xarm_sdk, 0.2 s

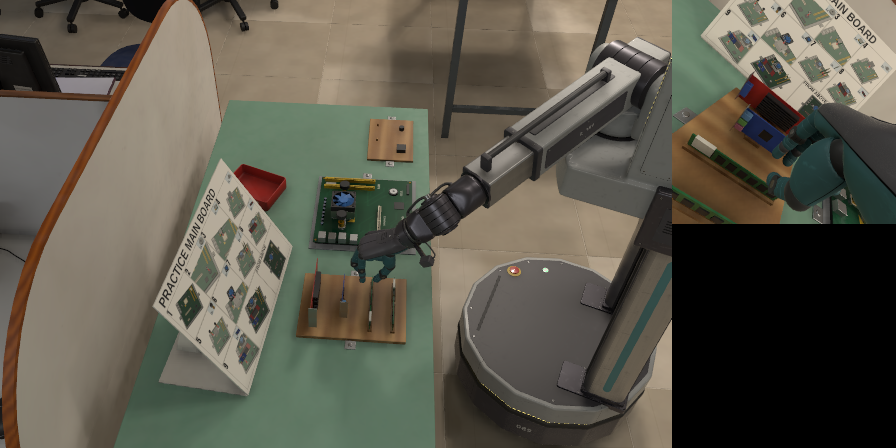R 434 584 77, 11 6 -99, 93 36 12, 16, tips 15 32 122, 23 63 123, 6 63 123, -9 31 78, -18 32 70. Base. Camera 73 1499 1228, 31 -63 -71, -90 -43 0
arm.set_servo_cartesian([434.0, 584.1, 77.3, 172.9, -0.9, 111.1])
arm.set_gripper_position(142)
arm.move_thumb(15.4, 32.2, 121.9)
arm.move_index(23.1, 62.6, 122.8)
arm.move_middle(6.1, 63.0, 122.7)
arm.move_ring(-8.8, 31.2, 77.8)
arm.move_little(-18.0, 32.1, 69.6)
base.move(0.0, 0.0, 0.0)

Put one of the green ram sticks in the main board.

arm.set_servo_cartesian([421.2, 598.8, 64.5, 174.1, 0.4, 111.1])
arm.set_gripper_position(150)
arm.move_thumb(15.0, 31.8, 122.2)
arm.move_index(23.2, 63.3, 122.9)
arm.move_middle(6.1, 63.6, 122.9)
arm.move_ring(-9.1, 31.5, 77.2)
arm.move_little(-18.0, 32.0, 70.1)
base.move(0.0, 0.2, 0.0)
